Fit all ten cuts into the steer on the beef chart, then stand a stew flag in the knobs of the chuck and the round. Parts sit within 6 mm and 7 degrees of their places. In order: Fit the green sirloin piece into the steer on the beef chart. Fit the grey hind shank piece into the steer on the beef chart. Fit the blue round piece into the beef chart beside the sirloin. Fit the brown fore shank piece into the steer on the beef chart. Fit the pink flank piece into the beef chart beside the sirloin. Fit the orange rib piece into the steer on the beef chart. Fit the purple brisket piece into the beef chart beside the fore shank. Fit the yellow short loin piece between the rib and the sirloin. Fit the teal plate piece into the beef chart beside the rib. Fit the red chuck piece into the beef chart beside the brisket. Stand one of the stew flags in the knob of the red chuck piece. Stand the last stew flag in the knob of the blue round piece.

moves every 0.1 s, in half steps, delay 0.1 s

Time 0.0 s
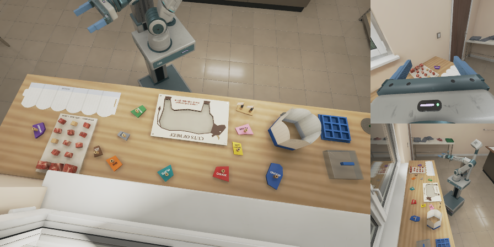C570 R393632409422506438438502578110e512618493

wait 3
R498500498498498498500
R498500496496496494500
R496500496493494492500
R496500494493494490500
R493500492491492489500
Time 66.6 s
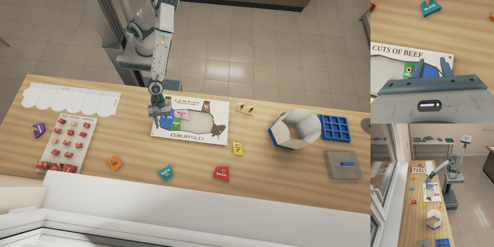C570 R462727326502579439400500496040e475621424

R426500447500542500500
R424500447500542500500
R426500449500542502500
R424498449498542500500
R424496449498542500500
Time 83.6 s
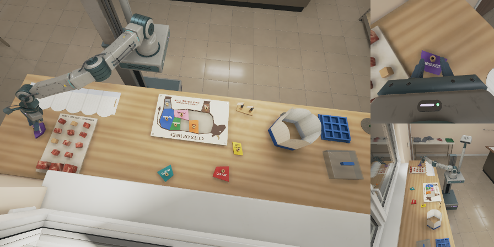C570 R284735329461579453422500563039e389682389

R491518491
R496510494
R500502498500500500500
hold
hold
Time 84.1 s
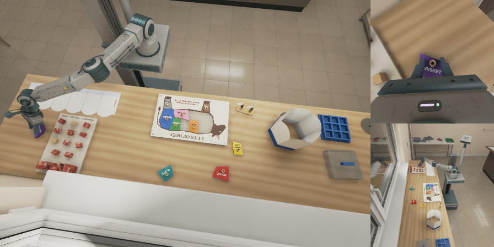C570 R283738327461579453422500563039e387684389

hold
R500498500500500500460
hold
hold
hold
R500486500
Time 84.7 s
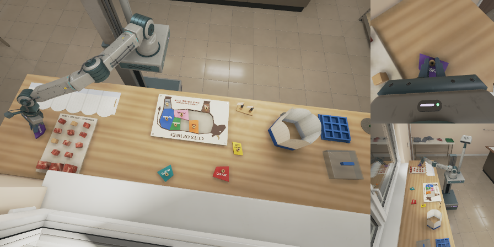C570 R283738327461579453422500563014e387684389

R500462500
R512440503500496500500
R535432510500490500500e539454487
R565444518500482500500e567448476
R590464524500478500500
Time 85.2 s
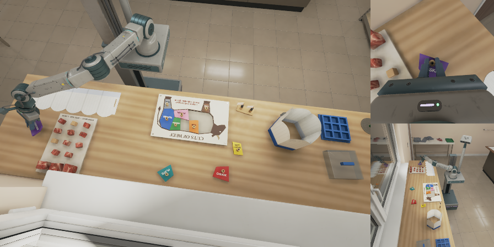C570 R292725330465579449417499556014e394675387

R606484529500478500500
R612494531500478498500
R614498530502476498500
R612500533502476498500e586460494
R612502533502476500500e584468496
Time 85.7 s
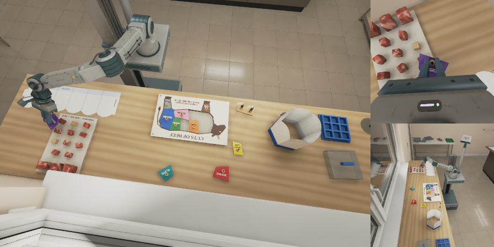C570 R316723336474579444409500541014e417662383

R612500533500476500500e582466503
R612500533500476500500e577464507
R612500533500476498500e575464511
R612500533502476498500e573466515
R612500531502476498500e573468519
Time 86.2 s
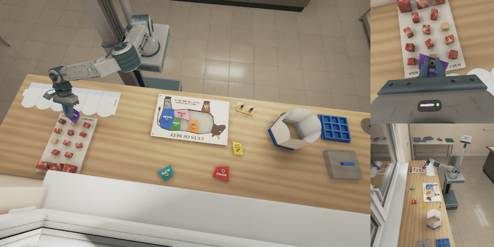C570 R344724344486579440403499522014e437654385

R612500533500476500500e574470521
R612500533500476500500e572470525
R612500533500476500500e572472527
R610500533502476500500e570474531
R610500533502476498500e571474535
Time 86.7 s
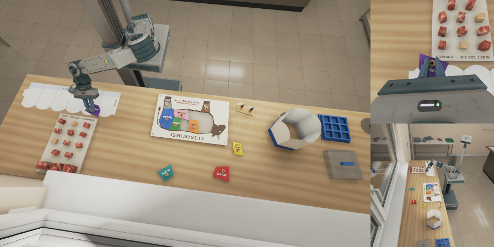C570 R375724353499579438400499500014e456647391

R612500533500476498500e569474540
R604498531500478500500e565476542
R590496526500482500500e557480538
R568496522502486500500e544486531
R547496515500488498500e530488522
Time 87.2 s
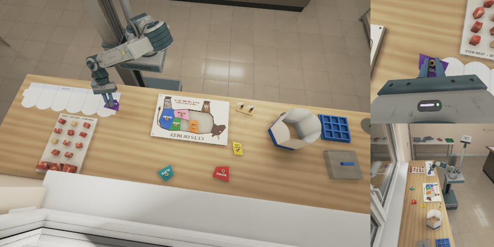C570 R396723359508579439401499485014e471641401

R529498510
R512498503
hold
hold
hold
hold
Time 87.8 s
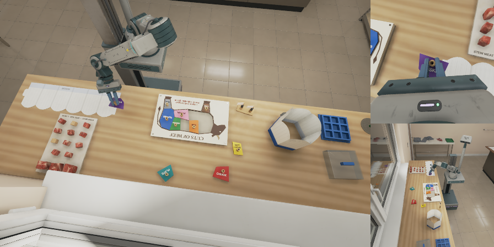C570 R399723360511579439402500482014e473640403

B504500500
B512500500
B522500500
B531500500
B539500500
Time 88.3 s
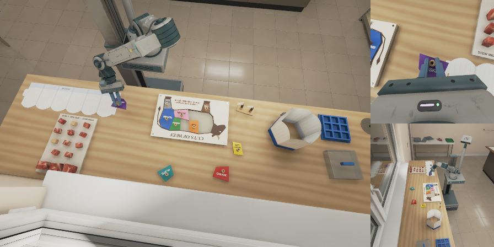C570 R407723360511579439402500482014e480640402

B547500500
B554500500
B560500500
B565500500
B570500500
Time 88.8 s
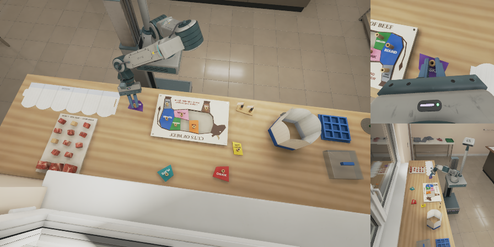C570 R434723356511579439402500482014e508640398

B574500501
B576500501
B577500500
B577500500
B576500500
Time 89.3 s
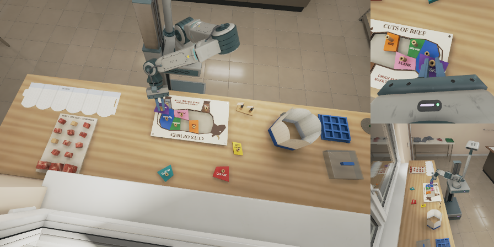C570 R471723351511579439402500482014e545640393

B573500500
B570500500
B565500500
B560500500
B553500500
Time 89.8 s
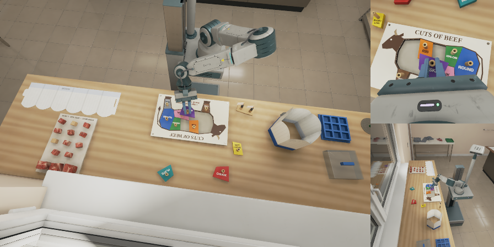C570 R508723347511579439402500482014e579640389

B547500500
B539500500
B530500500
B521500500
B512500500
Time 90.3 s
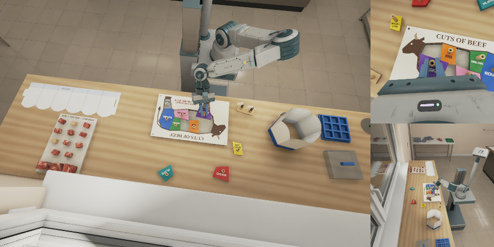C570 R524723345511579439402500482014e597640387

hold
hold
hold
hold
hold
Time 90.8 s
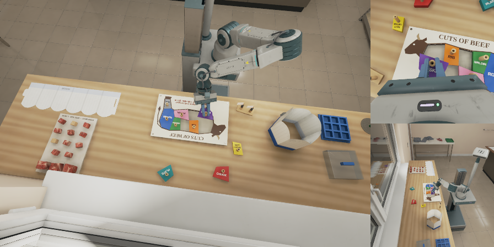C570 R525723344511579439402500482014e598640387

R504516500
R508534499502502500500
R508546497
R506546498502502502500
R504538500
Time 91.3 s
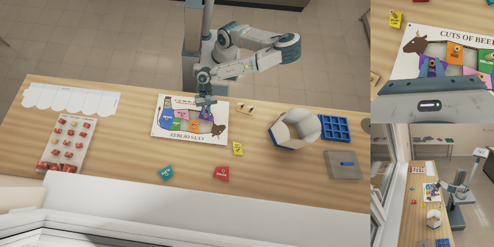C570 R526730344510579440401500483014e599644384

R502530502e501526484
R500524502
R500520500
R500514500
R500508500
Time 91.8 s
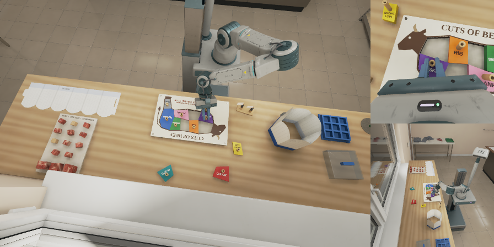C570 R526737344510579440401500484014e599649381

R500504500
hold
hold
R504502500
R506502500
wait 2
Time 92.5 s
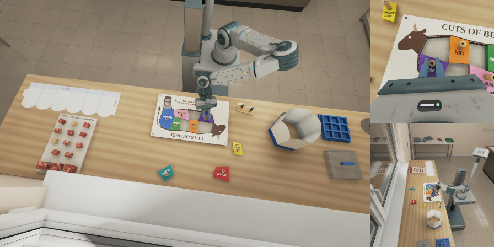C570 R527737344510579440401500484014e599649381

hold
R500500500
hold
hold
hold
R500500500500500500526
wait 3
R500498500
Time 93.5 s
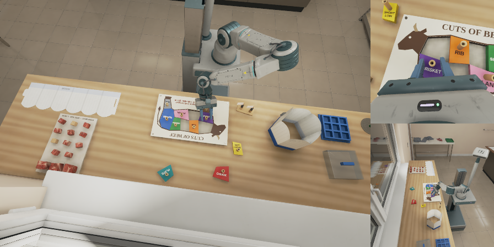C570 R527737344510579440401500484040e599649381

R500478500
R504454498
R521448485500504500500
R542460465502510500500
R561480448502514500500e571502549
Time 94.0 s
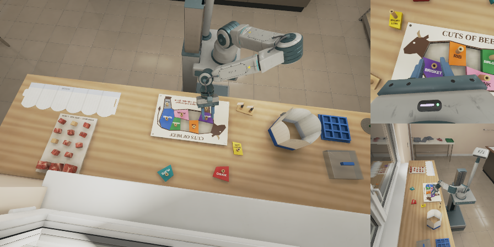C570 R531728341508580440401500487040e604643388

R570492437502514502500
R574500435502516502500
R576500435502516500500
R576502437500516500500
R574500435500516500500e548522533
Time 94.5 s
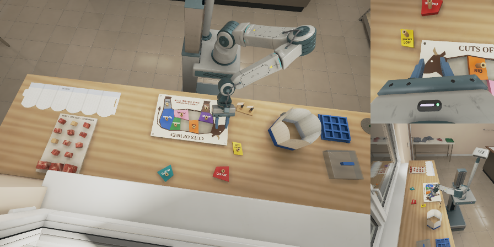C570 R551727323499581441400500501040e620646399

R574500435502516500500
R574500435502516500500
R566500443502514500500
R557498452500512502500
R542498465500510500500
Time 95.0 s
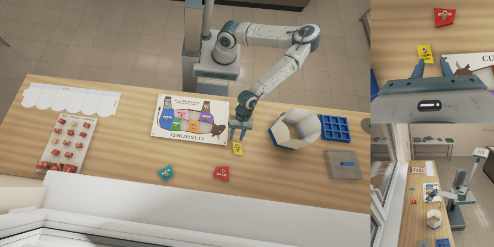C570 R568727309492582443401500513040e628651405

R530498474500508500500
R515498485
hold
hold
hold
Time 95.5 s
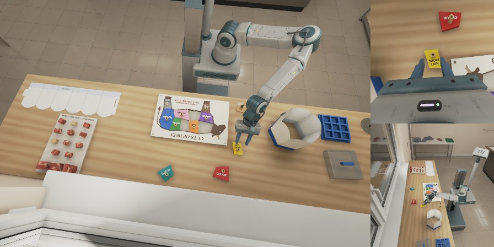C570 R571727306491582443401500516040e629652405

hold
R497526484e499526480
R492550468e493542462
R491558462502500500500e491546458
R494542470
R499526482
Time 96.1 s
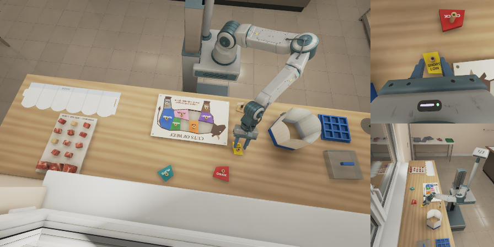C570 R569735301491582444401500516040e628660398

R499518488
R500508494
hold
hold
hold
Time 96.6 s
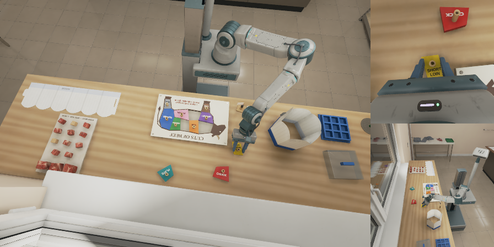C570 R569739299491582443401500516040e627662397

R500500500500500500460
hold
hold
hold
R500496500
R500476500
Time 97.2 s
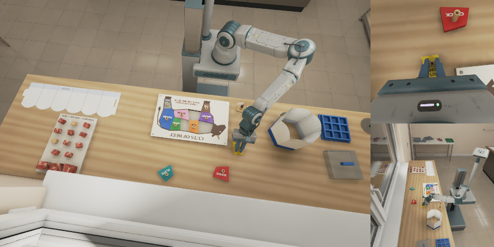C570 R569738299491582444401500516014e627662397

R496450502
R481434509
R459434519500502500500
R432452531e478464497
R414472540500502500500e471472488
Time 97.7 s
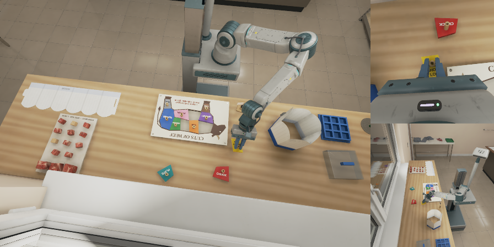C570 R559724303490582443401500517014e624652398

R403490545500502500500e464478478
R403496545e460480473
R401498547500504500500e456484469
R401500547e452486467
R401500547e448488465
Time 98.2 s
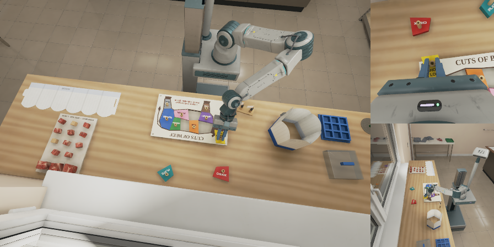C570 R535724315489582444402500519014e614648392

R401500545500502500500e441490462
R401500545e437492462
R401500545500504500500e433492462
R401500545e429494463
R405500544e427496465
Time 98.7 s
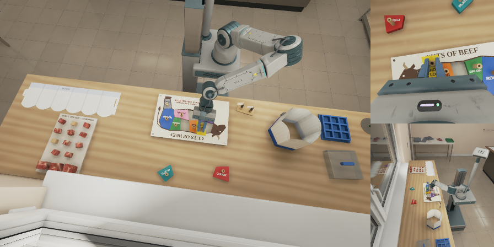C570 R512724325488582444402500521014e598645383

R414502540500502500500e432500470
R430504533e442502476
R451508523e457506481
R467512516
R484508507
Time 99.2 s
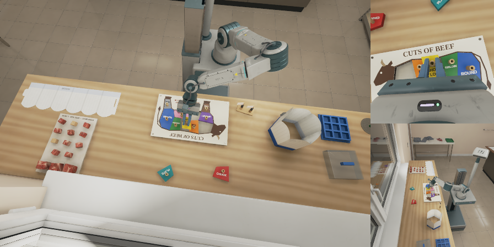C570 R496725332488582444402500522014e585646377

hold
hold
hold
hold
R498522500502502498500
R498542500
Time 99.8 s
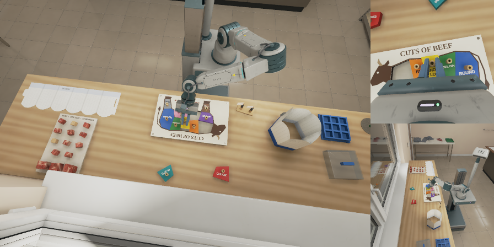C570 R495728333488582445403501522014e584647376

R498548498502502500500
R500534500
R500524502
R500520502
R500514500
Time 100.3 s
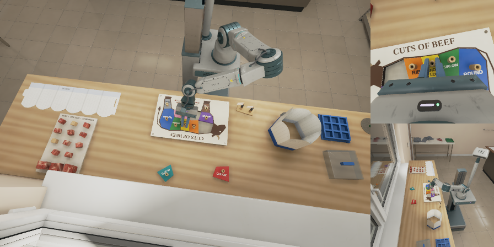C570 R495736332487583445403500523014e583651373

R500508500
hold
hold
R500500500
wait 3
R500500500500500500525
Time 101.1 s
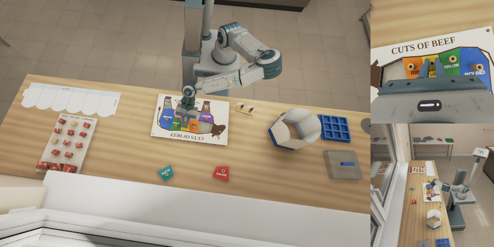C570 R495736332487582445403500523014e583652373

hold
hold
hold
R500490500
R500466500
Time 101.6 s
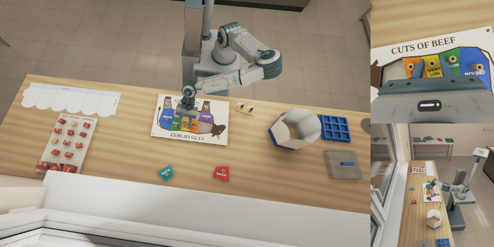C570 R495736332487582445403500523039e583652373

R497448488
R487454461498502500500
R475472429498504500500
R468490410498506500500e474528478
R465498402498506500500e470540472
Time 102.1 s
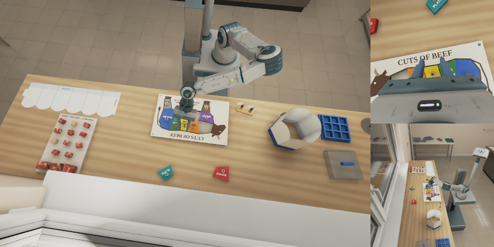C570 R490727318486582444403500525039e580650373

R465500400498506502500e466542472
R465500398496504502500e460540475
R467500400496504502500e458544475
R465500400496506500500
R465502398496506500500
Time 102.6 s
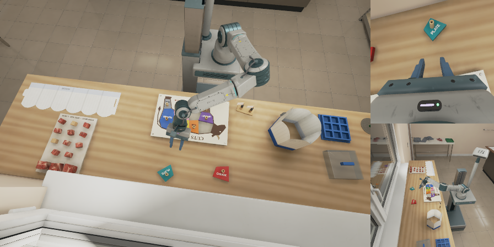C570 R483727296483581443404500529039e570661367

R468500404496506502500
R472500416496504502500
R478498433496504502500
R481500451
R488500469498502500500
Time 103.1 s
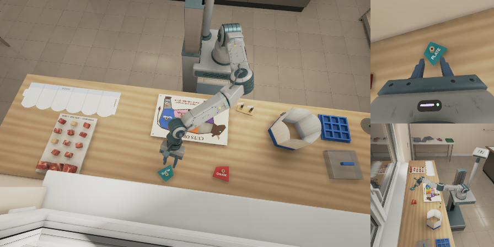C570 R476727276480579442406500533039e557670363

R495498484
hold
hold
hold
hold
R497524482
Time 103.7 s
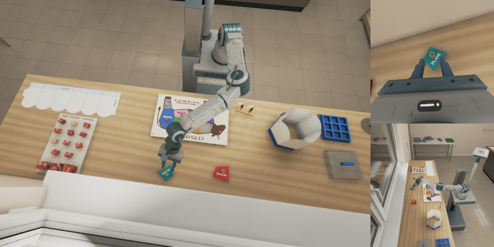C570 R475727275480579442406500533039e556671363

R492548464500500502500
R487556461
R488540471
R493524482
R497518486
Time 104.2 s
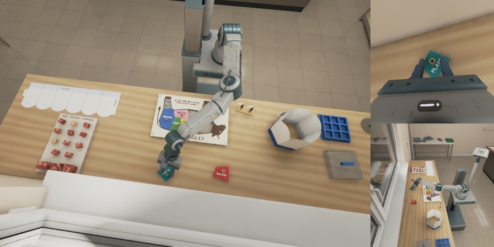C570 R473737267479579442406500533039e548680362

hold
hold
hold
hold
R500500500
R500500500500500500460
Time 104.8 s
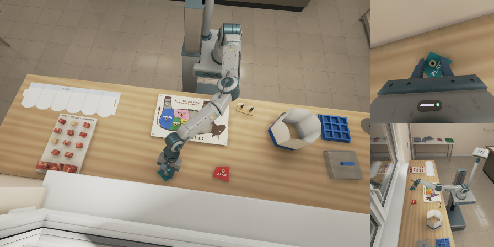C570 R473738266479579442406500533039e547681362

hold
hold
hold
R500486500
R500462500
R505440514500504500500
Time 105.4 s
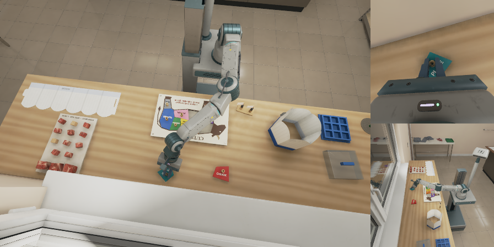C570 R473737266479579442406500533014e547680362

R515432537500512500500
R528444566500520500500e595446506
R540464590500524500500e619450512
R545486605500526500500
R548496611500526500500
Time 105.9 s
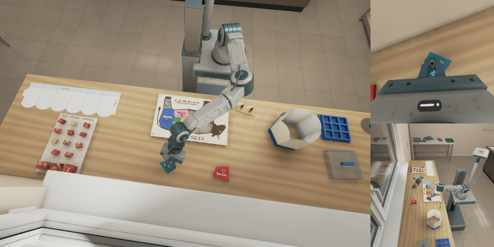C570 R479724280472579445411500545014e569667364

R548498613502526500500
R548500613502526500500
R548500613502528502500e597480538
R546500613502528502500e595486542
R548500611502526500500e587486544
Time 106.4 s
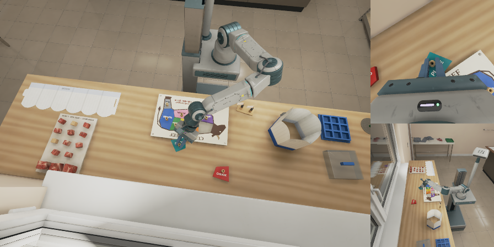C570 R491724308460579452423500564014e594660374

R546500611500526500500e581484549
R548498613500526500500e580486553
R548500613502528500500e578490555
R543500605502526500500e570492553
R536504590502522502500e557496548
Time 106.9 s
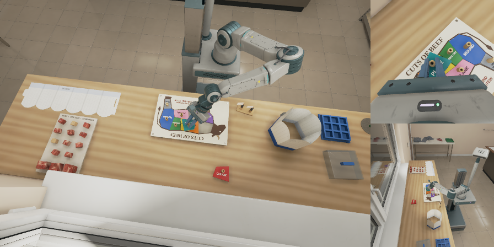C570 R502724335451579462439500579014e613656386

R529506568500516500500e545500537
R519510547500510500500
R510510527
R505508512
hold
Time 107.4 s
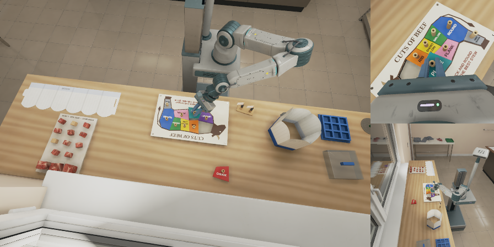C570 R508726348448579467447500585014e620656392

hold
hold
hold
R498520502
R496540502
R496546502
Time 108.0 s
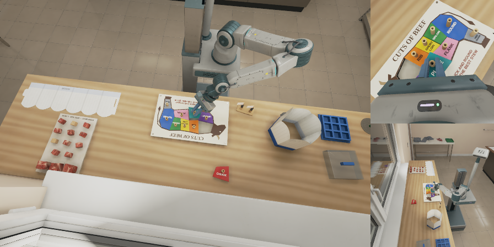C570 R508730349448579467447500585014e620658391

R498534500
R500524500
R500520500e501522492
R500514500
R500508500
